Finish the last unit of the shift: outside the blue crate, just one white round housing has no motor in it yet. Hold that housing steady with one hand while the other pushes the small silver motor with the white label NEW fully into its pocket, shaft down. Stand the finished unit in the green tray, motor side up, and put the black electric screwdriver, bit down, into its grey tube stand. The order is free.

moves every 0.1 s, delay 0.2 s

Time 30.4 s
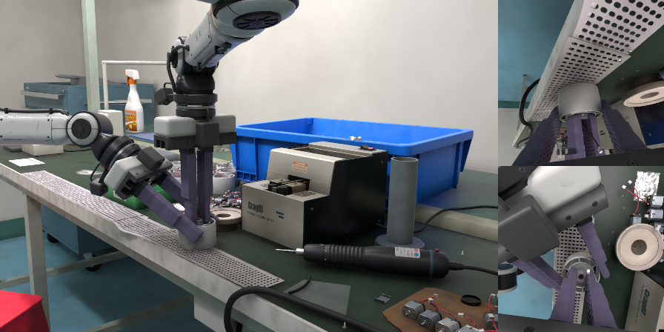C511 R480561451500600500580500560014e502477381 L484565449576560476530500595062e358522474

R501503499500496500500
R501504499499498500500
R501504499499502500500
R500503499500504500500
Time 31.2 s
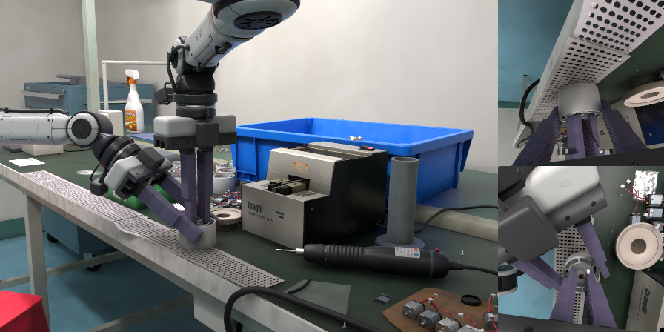C511 R480561451500600500581500559014e502477381 L484565449576560476530500595062e358522474

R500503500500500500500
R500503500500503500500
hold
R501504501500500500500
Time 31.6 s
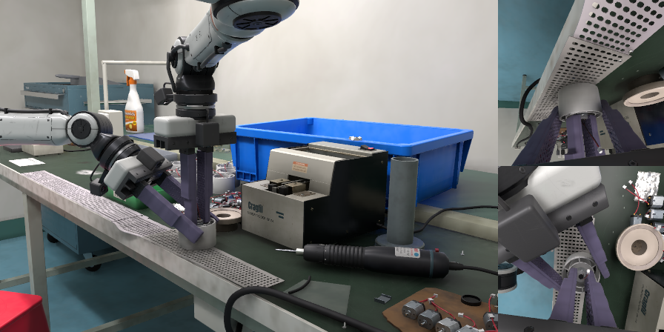C511 R480561451500600500580500560014e502477381 L484565449576560476530500596062e358522474

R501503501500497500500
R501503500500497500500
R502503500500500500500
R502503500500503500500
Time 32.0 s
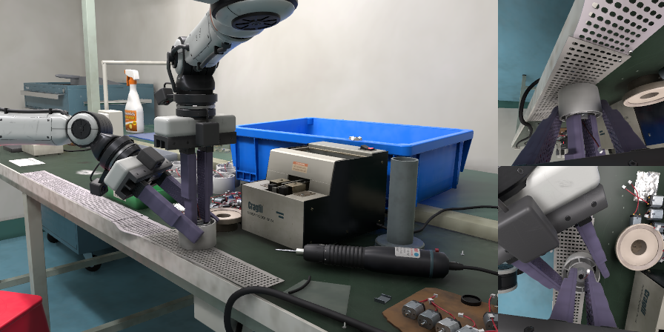C511 R480561451500600500579500561014e502477381 L484565450576560477529500596062e358522474

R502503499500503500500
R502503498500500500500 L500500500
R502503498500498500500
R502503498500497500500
